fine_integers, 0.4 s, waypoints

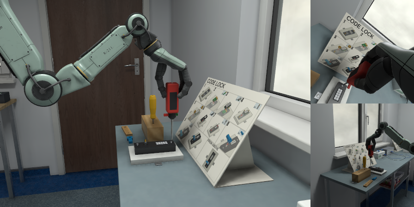R 649 -109 236, 1 1 -100, 93 -37 0, 35, tips 20 29 148, 28 83 150, 5 83 150, -16 76 146. Base. Camera 193 -800 398, 47 85 -24, 87 -49 -1
64925,-10911,23551,-25973,-17660,-146,3549,1981,2853,14814,2763,8281,15030,495,8343,15020,-1595,7583,14569,0,0,0

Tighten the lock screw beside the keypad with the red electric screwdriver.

64880,-10911,23121,-25975,-17662,-129,2052,2357,6511,13535,2676,5709,14225,600,7032,14589,-1598,7631,14572,3,0,1
